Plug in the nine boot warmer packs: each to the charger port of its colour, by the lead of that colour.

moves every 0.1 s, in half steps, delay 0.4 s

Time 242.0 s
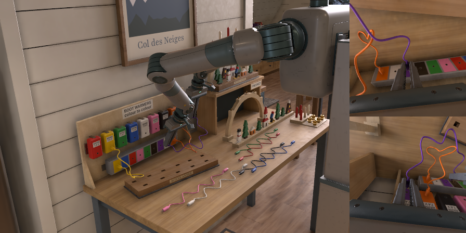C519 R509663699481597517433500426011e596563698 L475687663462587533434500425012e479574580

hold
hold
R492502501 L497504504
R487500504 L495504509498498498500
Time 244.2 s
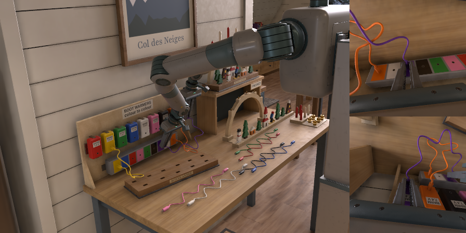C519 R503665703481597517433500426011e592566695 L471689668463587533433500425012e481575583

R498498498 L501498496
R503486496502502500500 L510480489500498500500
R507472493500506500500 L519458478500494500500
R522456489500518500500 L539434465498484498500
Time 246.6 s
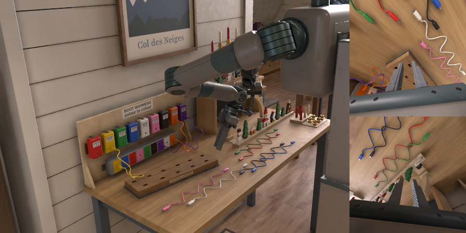C519 R590660690504597526401499517026e647559719 L542679629465593492522500403027e496592593

R605566472500544498500e591546487 L596518453503452492500e552544515
R580576477500540500500e569548485 L574528462503452492500
R557584484500536500500 L553534471505456493500
R534588491500528500500 L531540484505462495500
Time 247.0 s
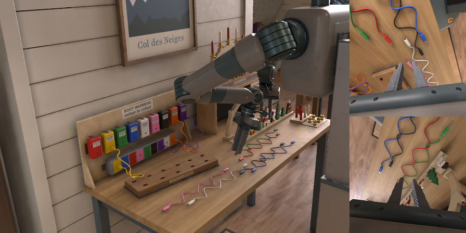C519 R613666685510597524409500542026e663566719 L563681619471595485545500411027e505600597

R517586496500522498500 L515540492505472495500
R506572499500514500500 L505536497503482496500
R500554500 L500528498
R498532500 L498516500500496500500
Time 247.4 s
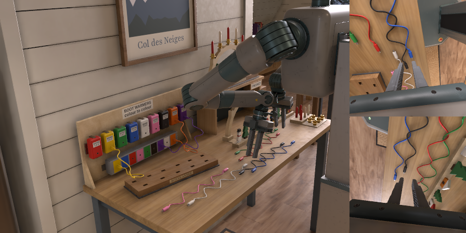C519 R627679681516597520421500562026e670575716 L576685613480596481568500427027e510609594

hold
L498504502
hold
hold
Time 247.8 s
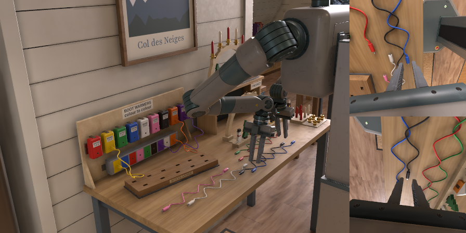C519 R629690681517597519427500568026e670582714 L577690612483597480575500434027e511612591

R498518500 L496518499
R498532498498500498500 L496534497
R498544498 L497546495500500498500
R496544497 L496548497
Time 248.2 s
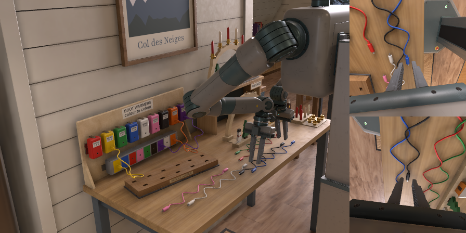C519 R629691681517597519427499568026e670582714 L577691612483597480576500435027e511612592

R496538497e497512495 L496540499
R496530497 L498530500
L498518500
R498510500
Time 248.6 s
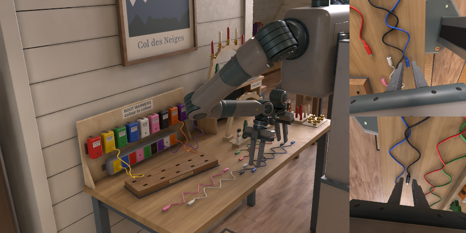C519 R629697681518597519427501568026e668585713 L577697612483597480576499435027e512615590

L498510500
hold
hold
hold
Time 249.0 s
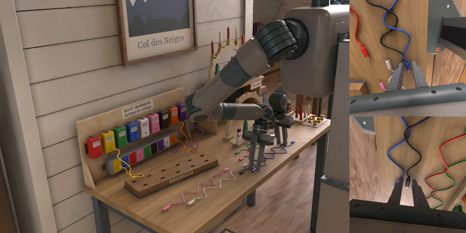C519 R629700681518597519427501568026e667586713 L577700612483597481576500435027e512616589

R498502500 L498502500
R498496500 L496496497
R498494502 L493496493
R500496502 L488496488
L490498488
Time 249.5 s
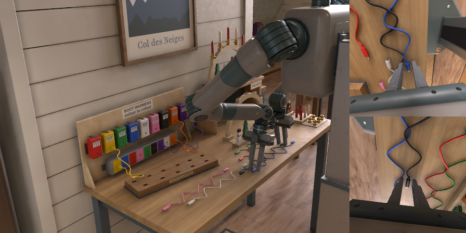C519 R629700681518597518427501568026e667586713 L577700612483597481576500435027e512616589

hold
hold
hold
hold
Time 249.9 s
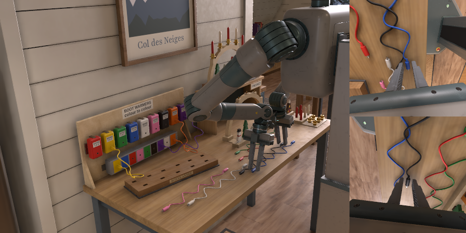C519 R629699681518597518427501568026e668586713 L576699611484597480576500435027e511615588

R498504500500500500489 L498504502500500500489
R498506500 L496508499
R498510500 L496512499
R496514499 L498516500
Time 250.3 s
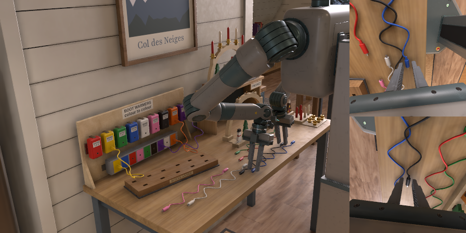C519 R629699681518597519427501568026e668586713 L576699610484597480576499435027e511615588

R496512499 L498514500
hold
R498504502
hold
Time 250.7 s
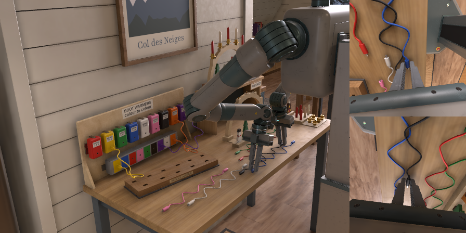C519 R629700681518597519427500568015e667586713 L576700610484597480576500435016e511616588

hold
R498504502500500500485 L498504500500500500485
hold
hold
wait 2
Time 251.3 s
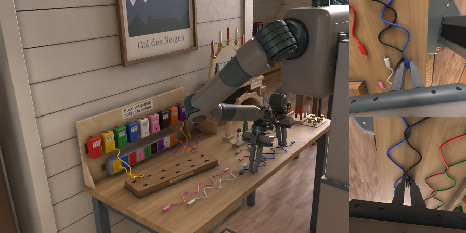C519 R629700681518597518427500568015e667587713 L576700610483597480576500435016e511616588

hold
R498482500 L493484503
R496456499 L489462509500504500500
R492430497 L472434524500510500500
R491418493e516448516 L456422540500516500500
R489420490 L434428563500524500500
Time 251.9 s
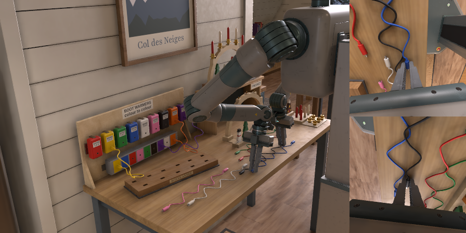C519 R629700681518597519427500568011e668586713 L576700610483597480576500435012e511616588

R489430490 L416444579498530500500
R489450490 L402470591498534500500
R491468493 L396490594500536500500
R494484497 L390506592500538500500
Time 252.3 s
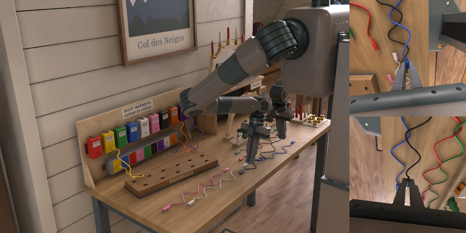C519 R628687680517597519427500568011e669579715 L570688616482597483570500429012e505607592

L387514585502538500500
L384520581502536500500
R496502499 L392526576502534500500
L447534563502524500500
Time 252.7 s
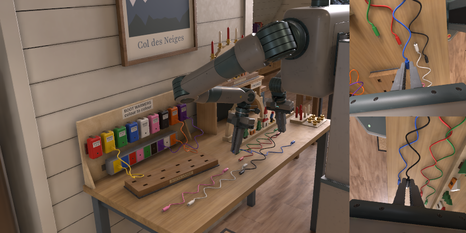C519 R627679679518597519427500568011e669576716 L553684632478597485554499416012e499595595

L508542546
L542554528
L542562516
L523558507
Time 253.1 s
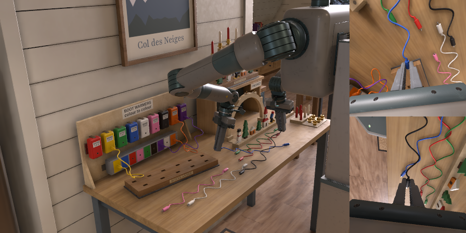C519 R627679679518597519427500568011e669576716 L535688645476597490536500407012e496590595

L510548501
L502528500
L500516500500500500500
R498502500
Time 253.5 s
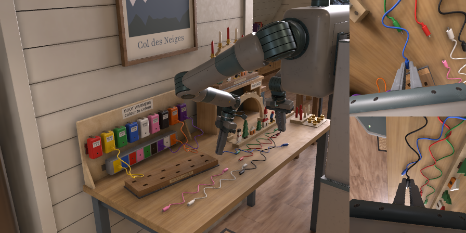C519 R627679679517597518427500568011e669576716 L542697648475596491534500406012e504596599

hold
hold
hold
L496502499500500500510
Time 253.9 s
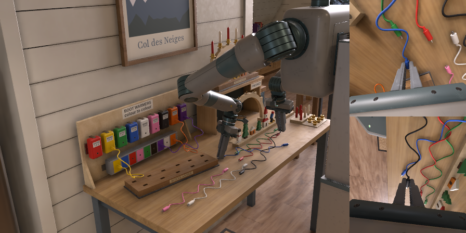C519 R627679679518597519427500568011e668576716 L543700649475597491534500406012e505598599

hold
hold
hold
L498492500
L498470498500498502500
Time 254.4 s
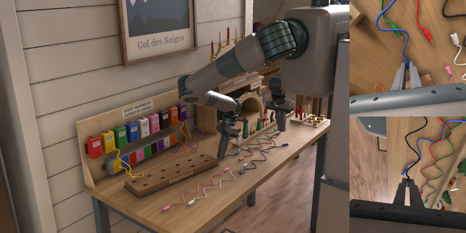C519 R627679679518597519427500568011e669576716 L543700649475596491534500406022e505598599

L504448484497490506500
L516436458495480509500
L530444428492472513500
L543464399492468515500
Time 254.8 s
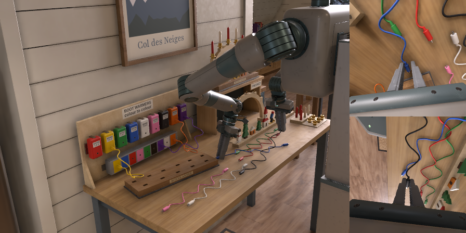C519 R627679679518597519427500568011e669576716 L542699648475596491534500406022e505597599

L551480382492466515500
L556484375490466513500e519530497
L556480379490466513500e522512513
L556478387488468512500e528492532
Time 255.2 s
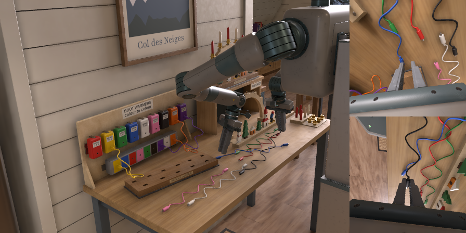C519 R627679679518597518427500568011e669576716 L546689641471595485545500411022e503595600

L548492406488472512500e535490539
L534516432488476510500e538508530
L520536460489482509500
L509542481493488505500
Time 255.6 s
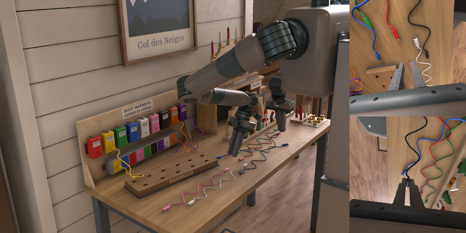C519 R627679678518597519427500568011e669576716 L556685620468591475562501422022e506598599

L501534492496494501500
L498522498
hold
hold
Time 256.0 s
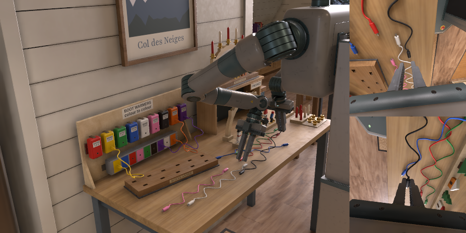C519 R627679679518597519427500568011e669576716 L562687609466587465572500431022e510601602

hold
L498518500
L496534497
L496546497
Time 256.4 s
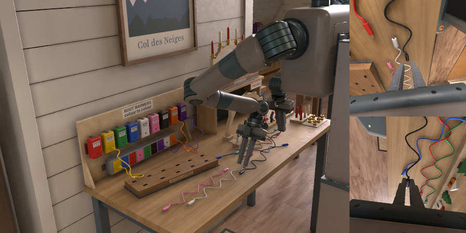C519 R627679679518597519427500568011e669576716 L562690608466587463573500432022e511602602

L496546497
L498538500
L498530500
hold
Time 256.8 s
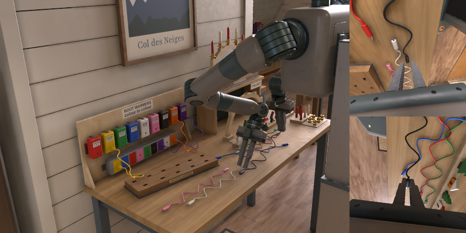C519 R627679679518597519427500568011e669576716 L562695608466587463573500432022e512604601

hold
hold
L498504500500500500479
hold
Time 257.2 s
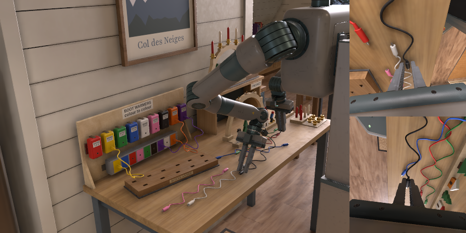C519 R627679679518597519427500568011e669576716 L562700608466587463573500432022e514606600

hold
hold
hold
hold
